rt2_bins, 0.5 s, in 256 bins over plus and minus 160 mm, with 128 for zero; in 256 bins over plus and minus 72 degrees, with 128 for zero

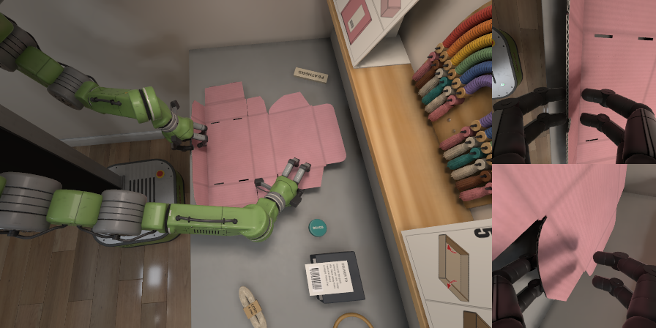R 782 -153 64, 68 57 -46, 14 51 85, 47, tips 18 -32 130, 18 32 130, -18 32 130, -18 -30 132. L 460 9 48, 30 -1 -95, 95 -3 30, 17, tips 18 17 130, 18 -17 130, -18 -17 129, -18 16 129. Base. Camera 595 -368 799, 3 35 -94, 99 -14 -2

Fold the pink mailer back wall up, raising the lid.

0 128 128 128 128 128 128 159 128 128 128 128 128 128 128 128 128 128 127 127 157 122 172 128 139 128 164 128 137 128 128 120 129 128 121 129 128 136 128 128 128 128
